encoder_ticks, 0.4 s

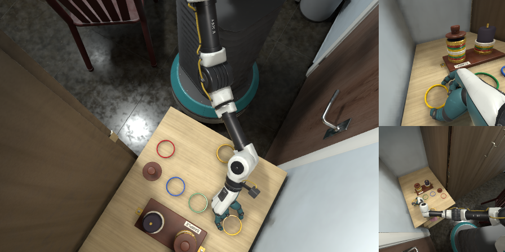R joints 41 17 42 -37 -47 126, 663 -513 13, 71 -10 -70, -14 -99 0, 42, tips 16 8 125, 15 87 126, 6 44 69, -10 40 61, -21 40 55. Torso joints 327. Base. Camera 516 -596 1080, -19 15 -97, 59 81 1
2514,2237,2529,1622,1519,3486,42,16,8,125,15,87,126,6,44,69,-10,40,61,-21,40,55,327,0,0,2048

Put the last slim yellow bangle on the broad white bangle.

2483,2256,2646,1680,1444,3427,27,15,12,125,15,82,126,6,44,66,-10,41,59,-21,40,54,327,0,0,2048
